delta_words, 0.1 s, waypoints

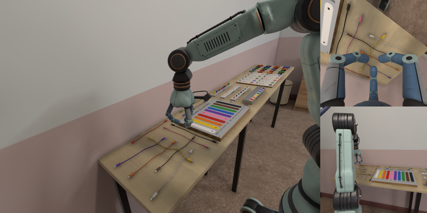R 61 344 556, 0 100 0, -69 0 -72, 25, tips 0 -20 132, 18 10 132, -18 10 132. Base. Camera 495, -4 42 91, 100 9 0

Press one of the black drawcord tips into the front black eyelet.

R left 9 down 16 away 57 open 1t500500500i500500500m500500500 B500500500
